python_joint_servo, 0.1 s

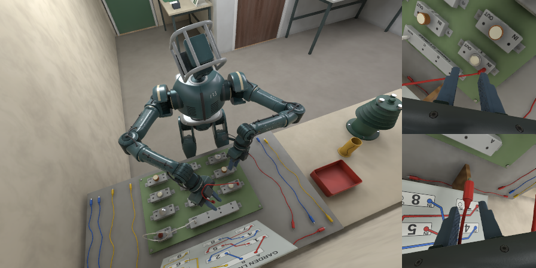R joints 98 28 -91 79 95 -54 1, 619 -31 230, 42 49 -76, -77 64 -1, 30. L joints 88 43 -77 116 84 -80 105, 447 90 188, 26 -29 -92, -48 79 -38, 30. Torso joints 370. Base. Camera 825 -59 1005, -60 2 -80, 16 98 -9
right.servo_j([1.711, 0.485, -1.584, 1.384, 1.656, -0.943, 0.024])
right.gripper.move(0.030)
left.servo_j([1.537, 0.748, -1.346, 2.027, 1.468, -1.404, 1.840])
left.gripper.move(0.030)
torso.move(0.370)
base.move(0.000, 0.000, 0.000)

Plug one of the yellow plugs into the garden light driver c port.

right.servo_j([1.734, 0.653, -1.598, 1.518, 1.705, -0.938, -0.012])
left.servo_j([1.568, 0.636, -1.306, 1.922, 1.572, -1.421, 1.910])
